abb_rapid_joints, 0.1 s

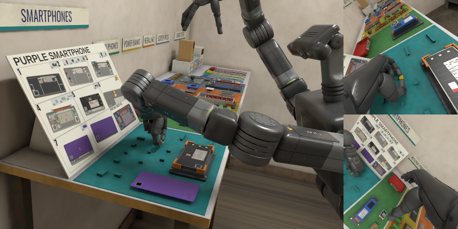R joints 160 23 -85 66 -82 105 -136, 530 -131 341, 0 0 -100, 100 0 0, 96, tips 15 -12 123, 21 106 124, 4 106 125, -13 107 122, -28 104 102. L joints 117 17 -86 45 129 -95 -64, 626 84 10, -16 3 -99, 18 98 0, 3, tips 18 -33 107, 19 -58 108, 6 -44 65, -10 -41 59, -21 -41 53. Torso joints 95. Base. Camera 601 900 386, 0 -95 -32, -100 -3 9
T_ROB_R: MoveAbsJ [159.9,23.3,-85.3,65.7,-81.9,104.9,-135.9], vmax, fine, tool0;
T_ROB_R: g_MoveTo 96.0;
T_ROB_R: Set_thumb [14.9,-12.0,123.1];
T_ROB_R: Set_index [21.1,105.7,124.2];
T_ROB_R: Set_middle [3.9,106.3,125.3];
T_ROB_R: Set_ring [-12.5,106.7,121.6];
T_ROB_R: Set_little [-28.2,104.4,102.2];
T_ROB_L: MoveAbsJ [117.3,17.2,-86.2,45.0,129.1,-94.5,-63.9], vmax, fine, tool0;
T_ROB_L: g_MoveTo 3.2;
T_ROB_L: Set_thumb [17.6,-32.7,106.9];
T_ROB_L: Set_index [18.6,-58.3,107.9];
T_ROB_L: Set_middle [6.4,-43.7,65.1];
T_ROB_L: Set_ring [-9.7,-40.8,58.5];
T_ROB_L: Set_little [-21.5,-40.6,52.8];
Set_torso [94.9];
Set_base [0.0,0.0,0.0];

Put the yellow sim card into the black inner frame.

T_ROB_R: MoveAbsJ [159.8,23.3,-85.3,65.8,-81.9,104.8,-135.8], vmax, fine, tool0;
T_ROB_L: MoveAbsJ [119.6,22.3,-87.1,51.8,131.4,-95.2,-62.2], vmax, fine, tool0;
T_ROB_L: g_MoveTo 0.0;
T_ROB_L: Set_thumb [17.6,-34.8,104.9];
T_ROB_L: Set_index [18.8,-55.3,106.9];
T_ROB_L: Set_middle [6.4,-44.4,65.5];
T_ROB_L: Set_ring [-9.7,-41.8,59.5];
T_ROB_L: Set_little [-21.5,-40.6,53.8];
